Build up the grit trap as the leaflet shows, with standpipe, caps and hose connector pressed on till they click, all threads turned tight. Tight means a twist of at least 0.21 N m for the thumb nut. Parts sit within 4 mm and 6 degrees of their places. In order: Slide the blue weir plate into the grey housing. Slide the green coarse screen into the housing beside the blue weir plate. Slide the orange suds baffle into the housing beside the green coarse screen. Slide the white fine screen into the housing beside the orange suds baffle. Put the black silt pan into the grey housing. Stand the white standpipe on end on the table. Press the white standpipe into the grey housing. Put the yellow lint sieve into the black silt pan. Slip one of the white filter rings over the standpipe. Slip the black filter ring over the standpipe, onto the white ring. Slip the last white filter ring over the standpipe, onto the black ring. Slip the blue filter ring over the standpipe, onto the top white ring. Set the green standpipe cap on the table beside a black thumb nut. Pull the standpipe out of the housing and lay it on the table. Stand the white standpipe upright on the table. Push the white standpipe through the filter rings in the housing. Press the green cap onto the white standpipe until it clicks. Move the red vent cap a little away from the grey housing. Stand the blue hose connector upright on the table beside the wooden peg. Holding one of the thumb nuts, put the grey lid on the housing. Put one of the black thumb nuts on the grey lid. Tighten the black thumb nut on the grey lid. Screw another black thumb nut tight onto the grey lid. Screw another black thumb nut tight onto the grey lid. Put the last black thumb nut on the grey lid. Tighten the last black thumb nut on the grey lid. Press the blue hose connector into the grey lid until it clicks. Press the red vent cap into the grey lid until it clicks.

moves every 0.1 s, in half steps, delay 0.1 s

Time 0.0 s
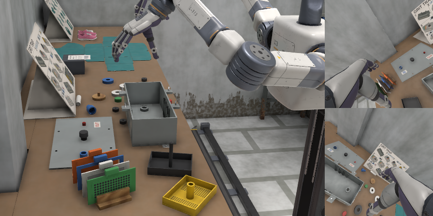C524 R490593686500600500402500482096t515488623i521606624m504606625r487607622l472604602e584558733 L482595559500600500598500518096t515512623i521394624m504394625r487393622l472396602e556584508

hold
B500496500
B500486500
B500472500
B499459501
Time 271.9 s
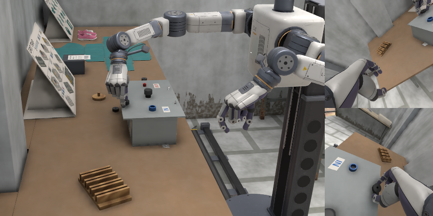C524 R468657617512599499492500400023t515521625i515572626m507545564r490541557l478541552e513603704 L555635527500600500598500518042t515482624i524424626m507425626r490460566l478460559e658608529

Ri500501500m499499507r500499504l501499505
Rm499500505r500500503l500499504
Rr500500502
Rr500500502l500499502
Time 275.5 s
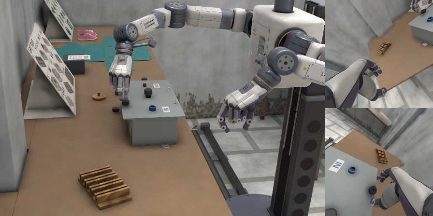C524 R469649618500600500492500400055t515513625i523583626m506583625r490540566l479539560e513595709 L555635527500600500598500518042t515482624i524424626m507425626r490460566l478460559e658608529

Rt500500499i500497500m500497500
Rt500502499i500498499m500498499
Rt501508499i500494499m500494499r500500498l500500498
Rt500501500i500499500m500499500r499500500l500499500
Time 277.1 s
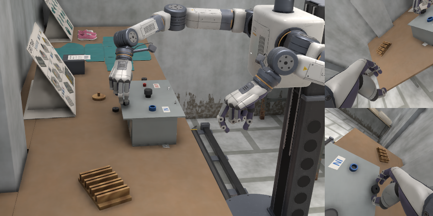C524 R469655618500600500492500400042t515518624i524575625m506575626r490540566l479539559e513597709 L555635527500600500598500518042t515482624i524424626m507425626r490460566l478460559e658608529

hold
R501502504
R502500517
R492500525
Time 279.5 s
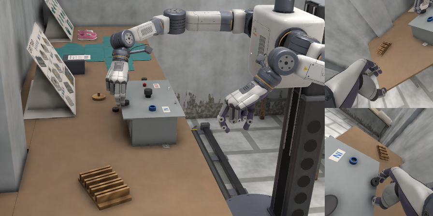C524 R464656622500600500492500400047t515518624i524581626m507580626r490540566l479539559e513602711 L555635527500600500598500518042t515482624i524424626m507425626r490460566l478460559e658608529

R504500541i499492499
R525500532i499491499
R539500514m500499500
R547500499i501497500
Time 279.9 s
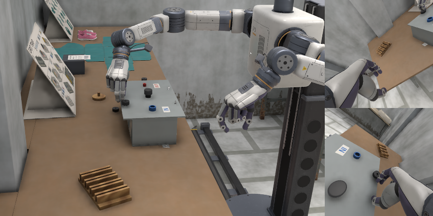C524 R467656629499600500491500400040t515518624i522570624m506576625r490540566l479539559e513602720 L555635528500600500598500518042t515482624i524424626m507425626r490460566l478460559e658608529

R547500494i501501501
R544504486i501503501
R536506471i501504500m502506501
R520506462m502509502
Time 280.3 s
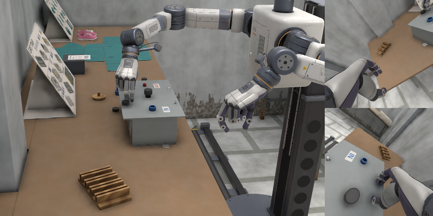C524 R474656628499600499491499400037t515518624i524572625m505568623r490540566l479539559e513600724 L555635528500600500598500518042t515482624i524424626m507425626r490460566l478460559e658608529

R496506459i500502500m502511503
R474506467m501512503
R459504486m500511502
R460502500
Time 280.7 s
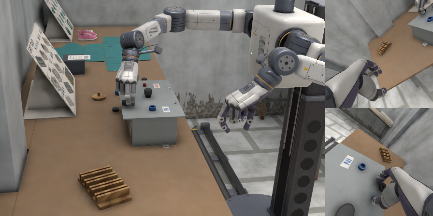C524 R473656621500600500492500400044t515518624i524575625m508579626r490540566l479539559e513601717 L555635527500600500598500518042t515482624i524424626m507425626r490460566l478460559e658608529

R479500503m499500500
R494500502m499497500
Rm499494499
Ri499497500m499494499
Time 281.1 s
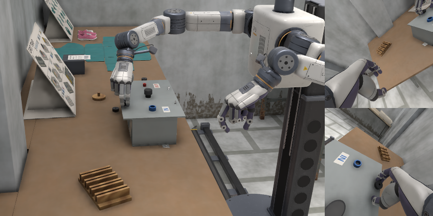C524 R469656621500600500492500400046t515518624i524577625m507581626r490540566l479539559e513603713 L555635527500600500598500518042t515482624i524424626m507425626r490460566l478460559e658608529

Rm499494499
Rm500494499
Ri499497500m500494499
Rm500493499
R488500505i499497499
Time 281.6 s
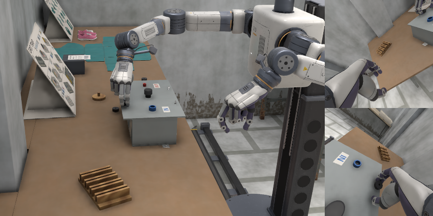C524 R469656621500600500492500400044t515518624i524576626m506578626r490540566l479539559e513603713 L555635527500600500598500518042t515482624i524424626m507425626r490460566l478460559e658608529

R471502509m500492498
R462504517i498496499
R467504529i498493499m500498499
R483504538i498491499m500503501
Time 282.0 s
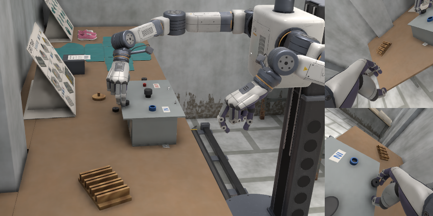C524 R465657622500600500492500400043t515518624i524580625m506571624r490540566l479539559e513604711 L555635527500600500598500518042t515482624i524424626m507425626r490460566l478460559e658608529

R504500541m500504501
R524498527i501497500m500504501
R536498511502500499500i501502501
R541500499i501504501
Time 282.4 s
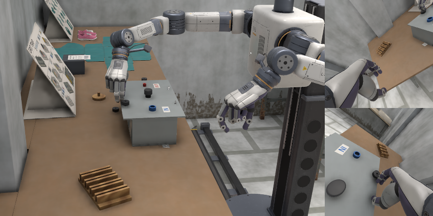C524 R465657629499600500492500400040t515518624i522571625m506574625r490540566l479539559e513604719 L555635528500600500598500518042t515482624i524424626m507425626r490460566l478460559e658608529

R544502493i501505501
R545504485i501504500
R540506473i501501500
R520508462m502509503
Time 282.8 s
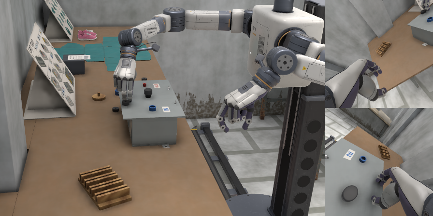C524 R473656629500600500491500400039t515518624i524576625m505568623r490540566l479539559e513603723 L555635528500600500598500518042t515482624i524424626m507425626r490460566l478460559e658608529

R495508457m502511503
R474508467m501513503
R457506484m500514503
R445504500m500509502
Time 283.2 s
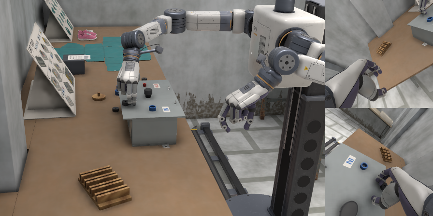C524 R473656621500600500493500400044t515518624i524575625m509578626r490540566l479539559e513604715 L555635527500600500598500518042t515482624i524424626m507425626r490460566l478460559e659608529

R448504508m499501500
R458500515m498496499
R467500529i498494499m498494498
R481502540i498491499m499494499
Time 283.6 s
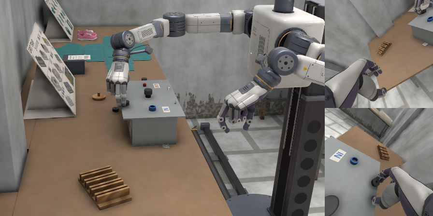C524 R464657623500600500492500400048t515518624i525582626m507580626r490540566l479539559e513606711 L555635527500600500598500518042t515482624i524424626m507425626r490460566l478460559e658608529

R496502548i498490499
R517500535i499492499
R538498510i500499500
R550500491i501502500
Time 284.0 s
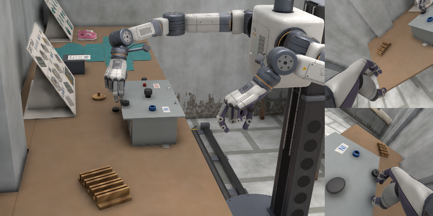C524 R465657631500600500492500400041t515518624i523572625m506576625r490540566l479539559e513606720 L555635528500600500598500518042t515482624i524424626m507425626r490460566l478460559e658608529

R548502488i501503501
R545502482
R538506470
R522506458m502509502
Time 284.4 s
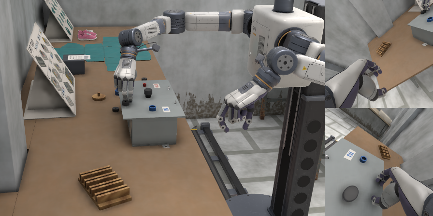C524 R473656629500600500491500400039t515518624i524575625m505569623r490540566l479539559e513605724 L555635528500600500598500518042t515482624i524424626m507425626r490460566l478460559e658608529

R502508451m501511503
R479506463m501512503
R458504488500500500500m500507502
R450500509m499500500
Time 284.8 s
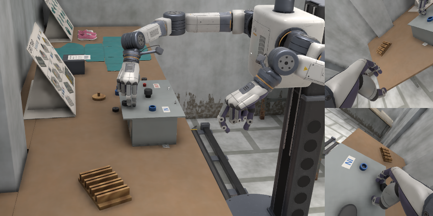C524 R474657621500600501492501400043t515518624i524575626m507578626r490540566l479539559e513606716 L555635527500600500598500518042t515482624i524424626m507425626r490460566l478460559e658608529

R452498512m499496499
R458500515m499495498
R465502527i498494499m500497499
R480502541i498492499
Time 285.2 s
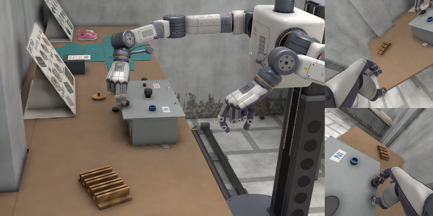C524 R464657622500600500492500400046t515518624i525581626m506576625r490540566l479539559e513608711 L555635527500600500598500518042t515482624i524424626m507425626r490460566l478460559e658608529

R498500549i499491499
R519498534
R538498510i500501500
R549500489
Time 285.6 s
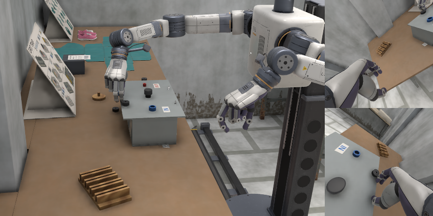C524 R464657631500600500492500400041t515518624i523572625m506575625r490540566l479539559e513608719 L555635528500600500598500518042t515482624i524424626m507425626r490460566l478460559e658608529

R548500488
R545504485
R536506474m501505502
R520506459m501507502
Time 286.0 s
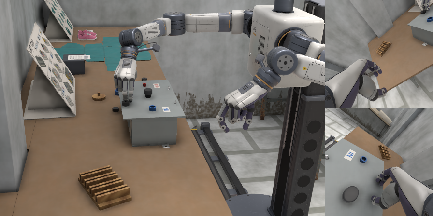C524 R474656629499600499491499400039t515518624i523575625m506569623r490540566l479539559e513607723 L555635528500600500598500518042t515482624i524424626m507425626r490460566l478460559e658608529

R504506449m501509503
R482508458m501512503
R458506476m500513503
R458502491m500504501
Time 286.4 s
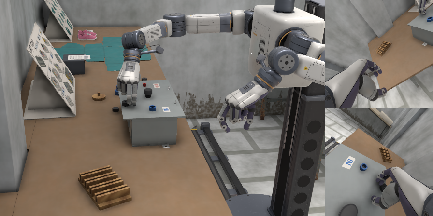C524 R474657620500600500492500400042t515518624i523575625m507575626r490540566l479539559e513608716 L555635527500600500598500518042t515482624i524424626m507425626r490460566l478460559e658608529

R480500499m499498499
R494498500m499496499
Rm500496499
Rm500498500
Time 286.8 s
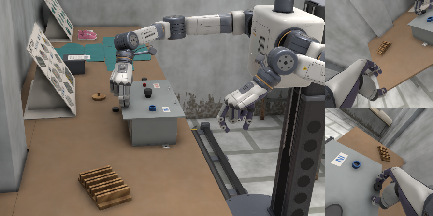C524 R469657619500600500492500400043t515518624i523575625m506577625r490540566l479539559e513608711 L555635527500600500598500518042t515482624i524424626m507425626r490460566l478460559e658608529

R500502497t500504500i500496500m500495500
R499502490m500495500
R500502487t500504500i500496500m500495500
R501502492t500504500i500496500m500495500
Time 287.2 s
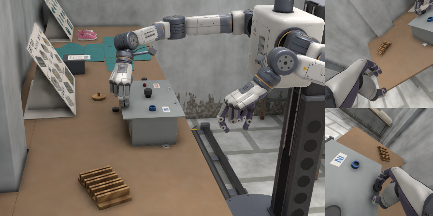C524 R469657618500600500492500400037t515521624i523572625m506572625r490540566l479539559e513609710 L555635527500600500598500518042t515482624i524424626m507425626r490460566l478460559e658608529

Rt500504500i500496500m500495500
Rt500504500i500496500m500495500
Rt500504500i500496500m500495500
Rt500504500i500496500m500495500
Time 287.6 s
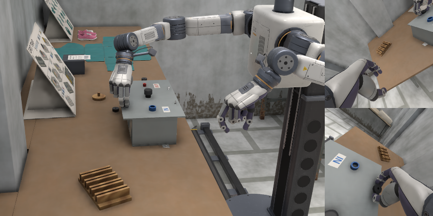C524 R469657617500600500492500400027t515525624i523567625m506566625r490540566l479539559e513609709 L555635527500600500598500518042t515482624i524424626m507425626r490460566l478460559e658608529

Rt500504500i500496500m500500499
Rt499500500i501500500m500498499
Rt501511497i500496498m500494497r500500499l500500499
Rt502520493i499491497m499488496r500500497l501500497
Rt502522493i498489497m499487496
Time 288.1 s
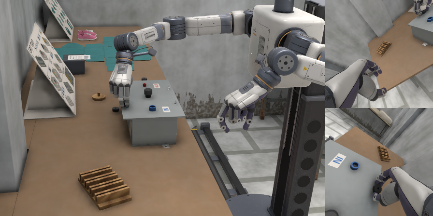C524 R469657617500600500492500400021t515529624i524564625m506565625r490540566l479539559e513609709 L555635527500600500598500518042t515482624i524424626m507425626r490460566l478460559e658608529

Rr500500497l501501497
Rr500500497l501500497
Rm500489495l500500498
Rt502521493r500500497l500500498
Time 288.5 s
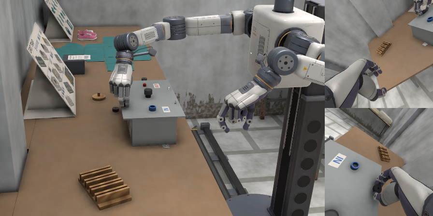C524 R469657617500600500492500400019t515530624i524563625m505563625r490540562l479540555e513609709 L555635527500600500598500518042t515482624i524424626m507425626r490460566l478460559e658608529

R500500500500510500500
R500500500500532500500r500500497l500501498
R500500500500550500500t503524491i498489496m500488495l500501498e497472524
R498500501500556500500t505527490i498487496m500486494r499501498 Le500502500
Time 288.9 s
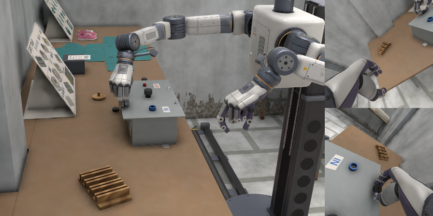C524 R469657617500600500477500403019t513530624i524563625m506563625r491540559l479540553e513606713 L555635527500600500598500518042t515482624i524424626m507425626r490460566l478460559e658607529

R497500500500556500500t506530488i498486495m500484493l500501499
R497500500500558500500l500501499e499462498
R497500500500558500500t507530488i497486495r500501499
R497500500500558500500
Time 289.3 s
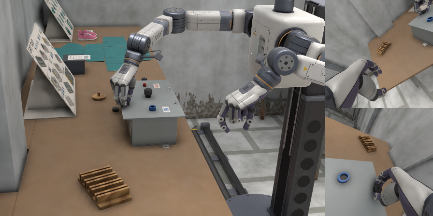C524 R469657617500600500439500420018t512530624i525562625m507563625r490541557l478541551e513599713 L555635527500600500598500518042t515482624i524424626m507425626r490460566l478460559e659607529

R497500500500558500500
R498500501500558500500t510530488r500502499
R498500501500556500500e504482468
R498500501500558500500t512530487
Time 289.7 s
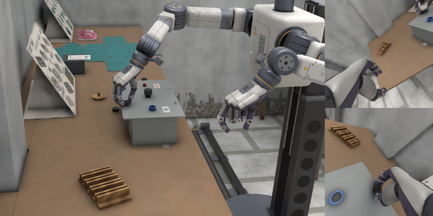C524 R469657617500600500412500452017t510530624i524562625m507563625r490543556l478542551e513595708 L555635527500600500598500518042t515482624i524424626m507425626r490460566l478460559e658607529

R500498500500558500500
R499500498500558500500
R499500498502558499500t514530488
R500498500502558499500e513494444
